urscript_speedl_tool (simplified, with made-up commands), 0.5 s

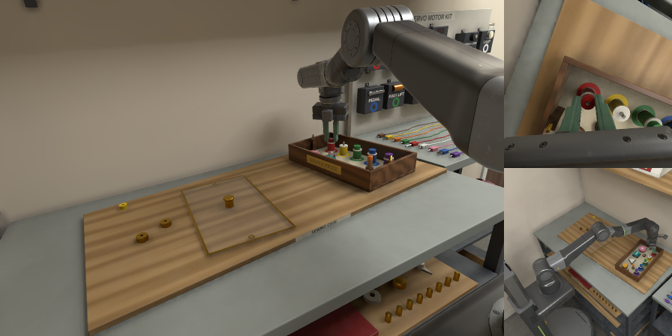R 251 309 979, 7 99 12, 86 0 -52, 20. Base. Camera 381, -3 38 93, 100 9 0

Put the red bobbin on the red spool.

speedl(in_tool([0.003, -0.001, -0.013, -0.01, 0.00, -0.01]), a=5)
rq_move(174)
set_base([0.000, 0.000, 0.000])
